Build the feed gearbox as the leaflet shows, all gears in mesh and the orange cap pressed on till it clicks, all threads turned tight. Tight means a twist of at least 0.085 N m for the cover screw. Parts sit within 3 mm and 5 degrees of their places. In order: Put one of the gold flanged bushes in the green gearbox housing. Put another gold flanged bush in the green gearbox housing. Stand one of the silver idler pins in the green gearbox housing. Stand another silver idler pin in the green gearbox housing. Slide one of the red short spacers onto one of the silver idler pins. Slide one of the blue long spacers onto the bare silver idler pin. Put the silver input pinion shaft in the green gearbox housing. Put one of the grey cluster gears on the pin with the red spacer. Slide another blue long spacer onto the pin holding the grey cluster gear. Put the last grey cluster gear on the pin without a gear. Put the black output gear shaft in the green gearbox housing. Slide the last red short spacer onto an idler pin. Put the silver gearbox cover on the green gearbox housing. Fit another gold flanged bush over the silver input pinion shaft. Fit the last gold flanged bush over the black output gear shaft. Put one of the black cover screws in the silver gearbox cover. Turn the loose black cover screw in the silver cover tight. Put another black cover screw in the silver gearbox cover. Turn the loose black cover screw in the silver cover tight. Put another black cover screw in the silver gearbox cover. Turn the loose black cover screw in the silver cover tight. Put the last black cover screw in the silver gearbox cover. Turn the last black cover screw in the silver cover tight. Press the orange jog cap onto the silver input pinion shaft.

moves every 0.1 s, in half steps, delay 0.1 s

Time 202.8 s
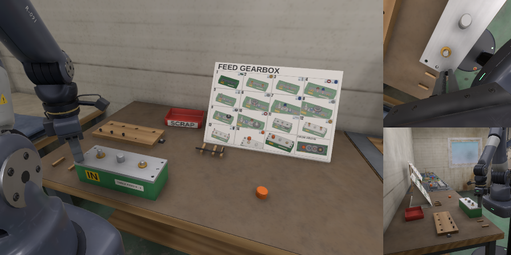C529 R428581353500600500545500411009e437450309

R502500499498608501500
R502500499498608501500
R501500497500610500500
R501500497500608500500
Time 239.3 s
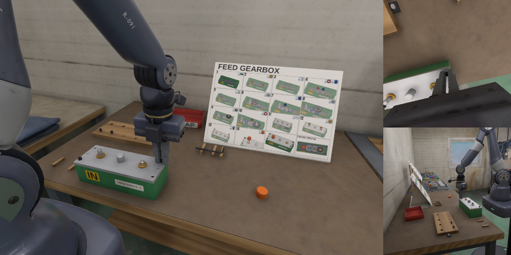C529 R483582352500600499595500470009e457452313

hold
R498498501500500500500
hold
hold
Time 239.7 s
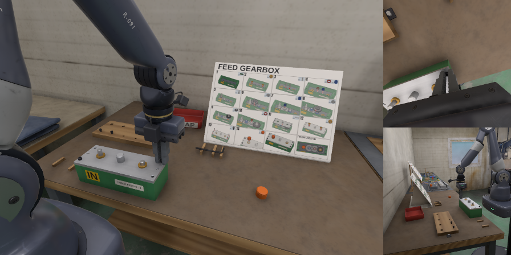C529 R483582352500600499594500465009e457452313

R498498501503500501510
R498498501503498501509
R498498501500498500500
R500500500
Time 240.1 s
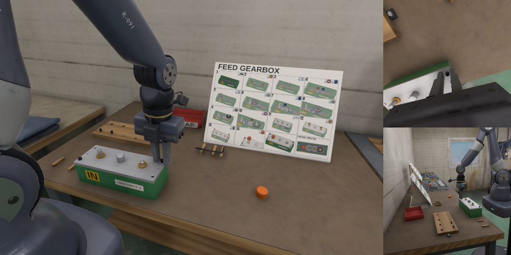C529 R483582352500600500594500466018e457452313

R502500499500492500500
R502500499500454500500
R500500500500412500500
R500500500500392500500
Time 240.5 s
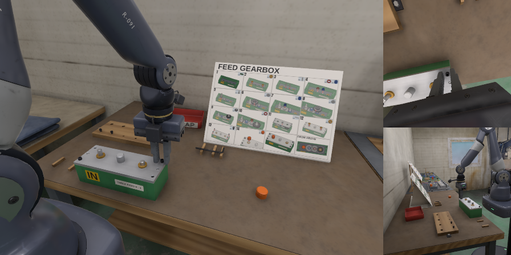C529 R483582352500600500599500489018e457452313

R500498500500392500500
R500498500500390500500
R499500498500390500500
R499500498500390500500
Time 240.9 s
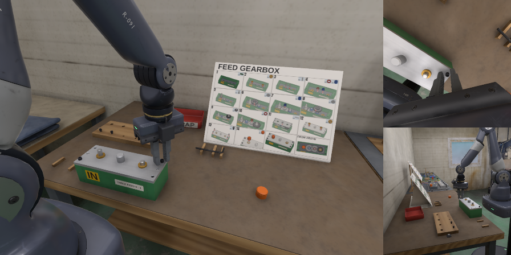C529 R483582353500600500575500566018e457452313

R502500499500390500500
R502498499500390500500
R500500500500390500500
R499500498500390500500
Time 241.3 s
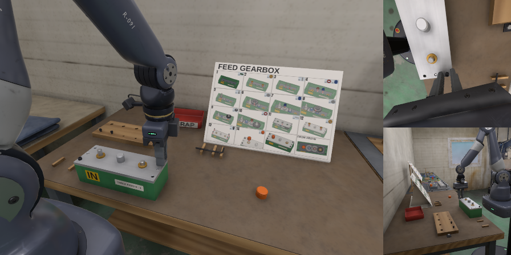C529 R483581353500600500501500600018e457452313

R499500498500390500500
R500498500500390500500
R500498500500390500500
R502500499500390500500
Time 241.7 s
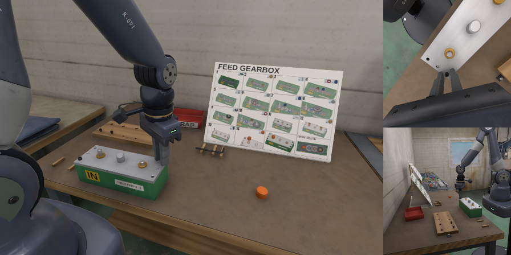C529 R483581353500600500426500567018e457452313

R501500497500390500500
R500500500499390498500
R500498500501390497500
R500500500500390500500
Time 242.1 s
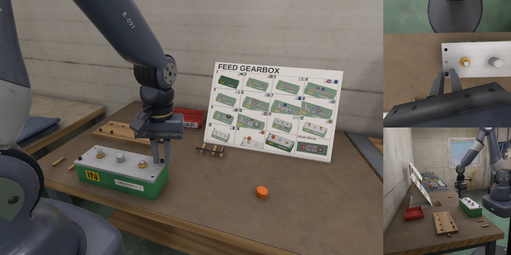C529 R483582353500600500401500490018e457452313

R499500498500392500500
R500500500500390500500
R502498499500390500500
R502498499500390500500
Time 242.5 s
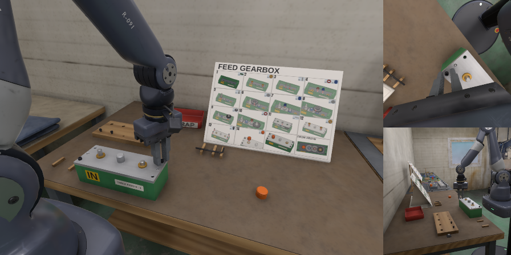C529 R483582353500600500441500420018e457452313

R499500498499390498500
R499500498499390498500
R500500500500398500482
R500498500500436500500
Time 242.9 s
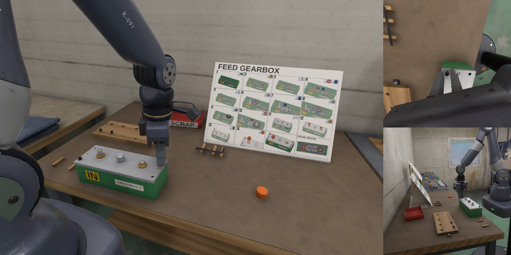C529 R483581352500600500519500402018e457452313

hold
hold
R500500500503508501500
R500500500503546501500
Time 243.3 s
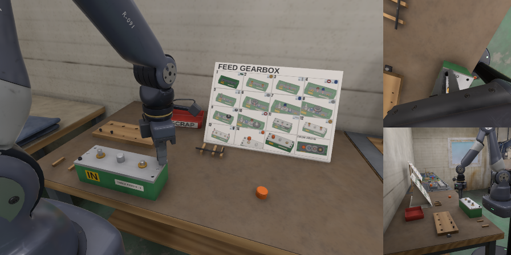C529 R483581352500600500537500407009e457452313

R500500500500588500500
R500500500500606500500
R500500500500610500500
R500500500501610502500
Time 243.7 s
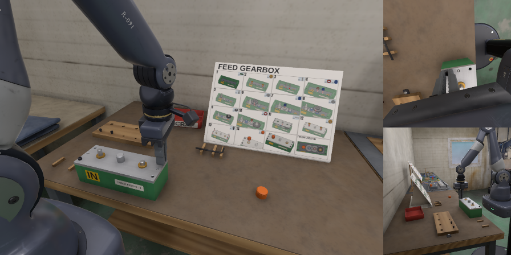C529 R483582352500600500473500404009e457452313

R500500500501612502500
R499500498501612502500
R499500498500608500500
R499500498500610500500
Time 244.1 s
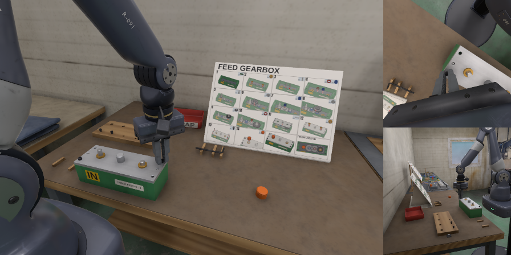C529 R483582353500600500410500456009e457452313

R499500498501610502500
R497500499501610502500
R497500499501610502500
R497500499501610502500
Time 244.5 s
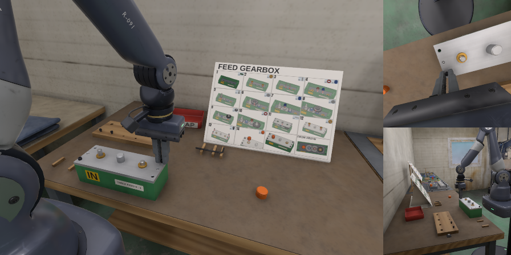C529 R483582353501600500407500537009e457452313

R497500499501610502500
R497500499501610502500
R497500499501610502500
R497500499501610502500
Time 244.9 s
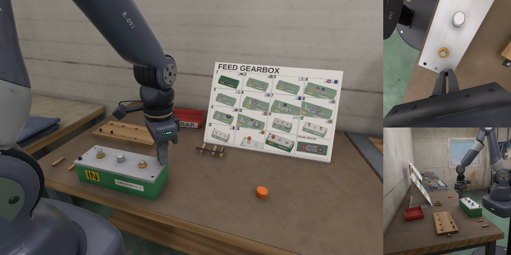C529 R483582352501600500465500594009e457452313

R497500499501610502500
R497500499501610502500
R498500501501610502500
R498500501501610502500
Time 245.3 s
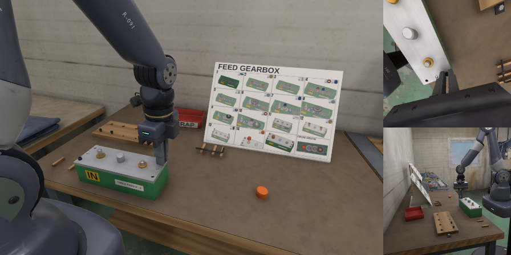C529 R483582352500600500547500589009e457452313

R498500501501610502500
R498500501501610502500
R498500501500610500500
R498500501500608500500
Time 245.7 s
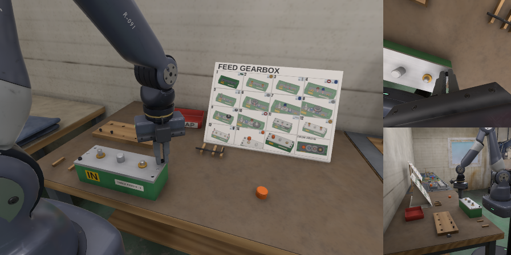C529 R483582352500600500597500524009e457452313

R498500501502602499500
R498500501502566499500
hold
R498498501501502502500
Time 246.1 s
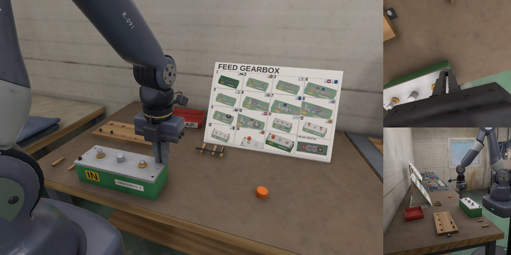C529 R483582352501600500594499466009e457452313

hold
hold
R498500501500498500510
R498500501500498500508
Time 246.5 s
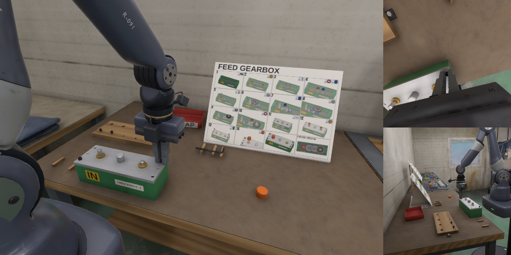C529 R483582352500600500594500465009e457452313

hold
hold
R502498499500492500500
R502498499500454500500
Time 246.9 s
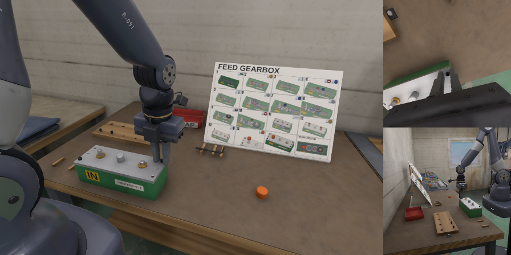C529 R483582352500600500594500466017e457452313

R500498500500414500500
R500500500500396500500
R500500500500392500500
R499500498500390500500
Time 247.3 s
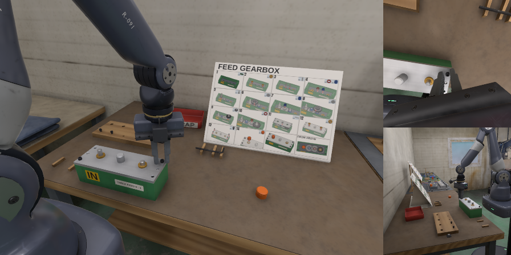C529 R483582353500600500595500530017e457452313

R499498498500392500500
R500498500500390500500
R502500499500390500500
R502500499500392500500
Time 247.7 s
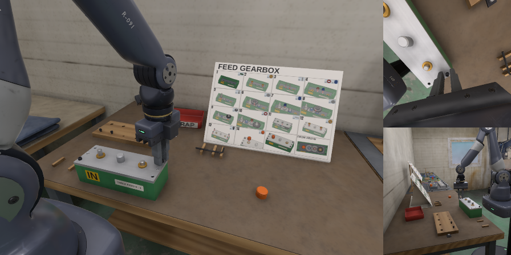C529 R483581353500600500542500591017e457452313

R499500498500390500500
R499500498500390500500
R500500500500392500500
R500498500499392498500
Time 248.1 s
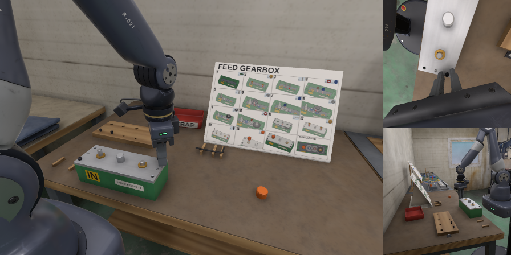C529 R483582352500600500461500592017e457452313

R500498500499392498500
R499500498500392500500
R502500499500392500500
R502500499500390500500
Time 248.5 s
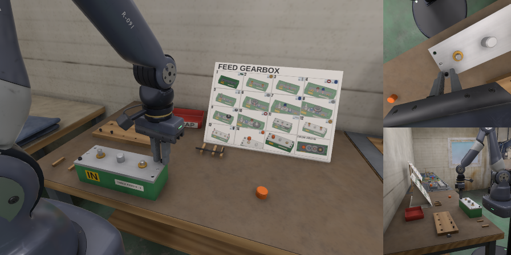C529 R483582352500600500406500535017e457452313

R500500500500390500500
R499500498500390500500
R499498498500392500500
R500498500499392498500
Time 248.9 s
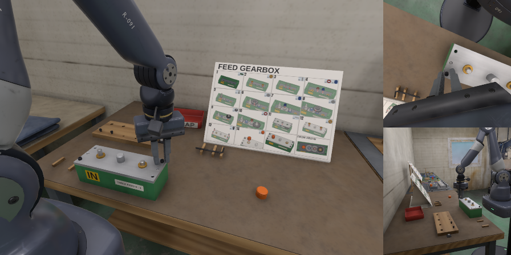C529 R483582352500600500412500453017e457452313

R500500500499392498500
R500500500500392500500
R502500499500392500500
R501498497500392500500
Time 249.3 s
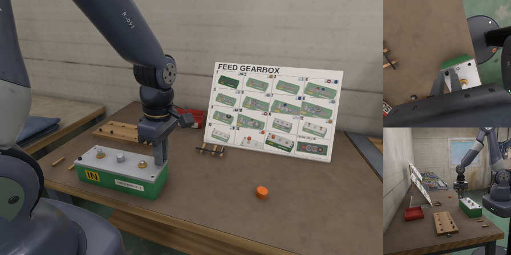C529 R483582353500600500474500403017e457452313

R499498498500390500500
R500500500500390500500
R500500500500398500483
R500500500500436500500
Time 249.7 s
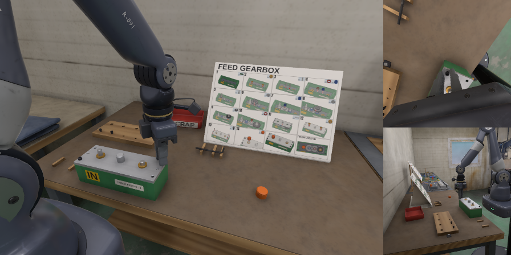C529 R483582353500600500553500415016e457452313

R499498498502478499500
hold
R500498500500508500500
R500500500500546500500
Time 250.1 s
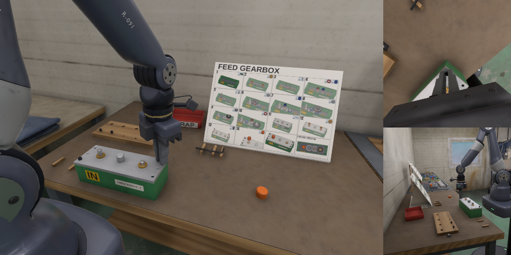C529 R483581352500600500568500427009e457452312

R500500500501588502500
R500500500501606502500
R500500500500610500500
R500500500500610500500
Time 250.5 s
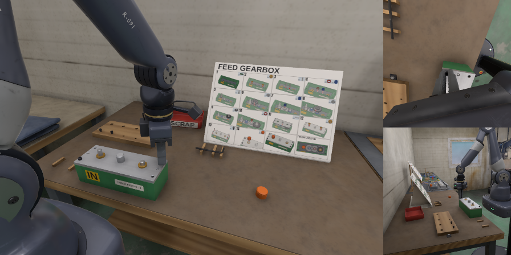C529 R483582352500600500510500400009e457452313

R500500500500608500500
R500500500500608500500
R500500500500610500500
R499500498501610502500
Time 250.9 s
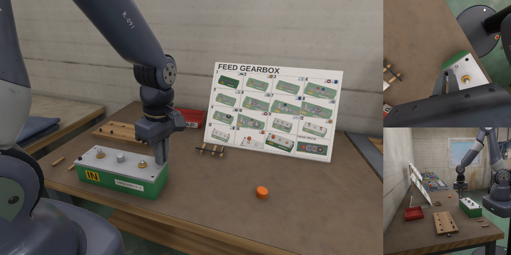C529 R483582353500600500433500426009e457452313

R499500498501608502500
R499500498500610500500
R499500498500610500500
R497500499501608502500
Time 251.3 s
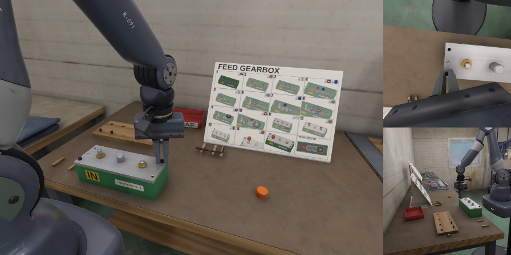C529 R483582353500600500400500500009e457452313

R497500499501608502500
R497500499501608502500
R497500499501610502500
R497500499501608502500
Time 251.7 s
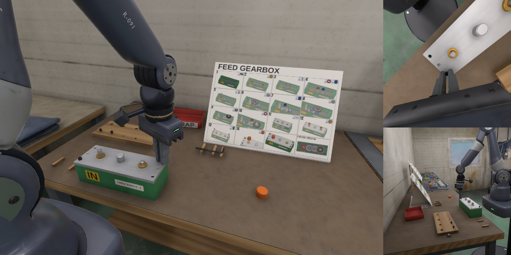C529 R483582353500600500432500573009e457452313

R497500499501608502500
R497500499501610502500
R497500499501610502500
R497500499501610502500
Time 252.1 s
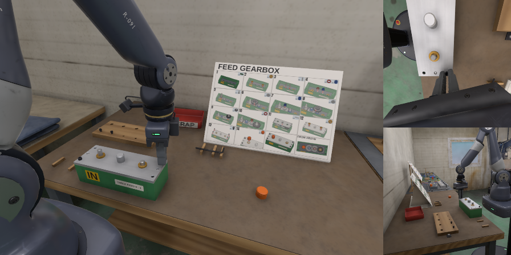C529 R483582352500600500508500600009e457452313

R498500501501608502500
R498500501501608502500
R498500501500610500500
R498500501500610500500
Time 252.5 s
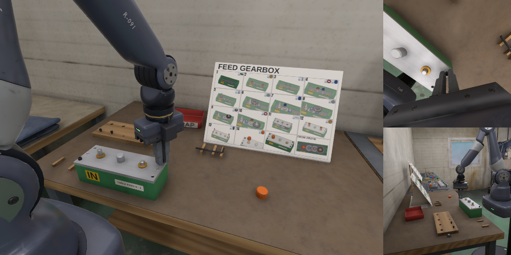C529 R483582352500600500579500561009e457452313

R498500501503608501500
R498500501503608501500
R498500501500602500500
R498500501500564500500
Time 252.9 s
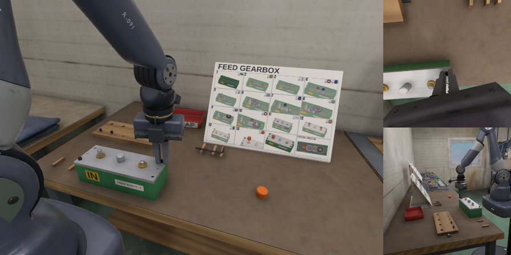C529 R483582352500600500599500484009e457452313

hold
hold
hold
R498500501501500502510
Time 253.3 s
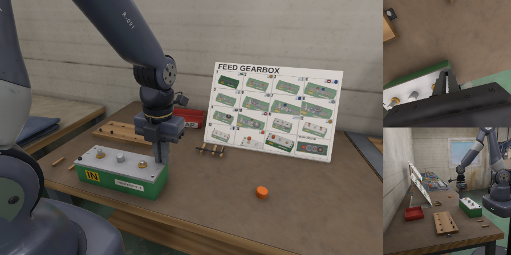C529 R483582352500600500594500466009e457452313

R498500501501500502508
hold
hold
R502498499500474500500
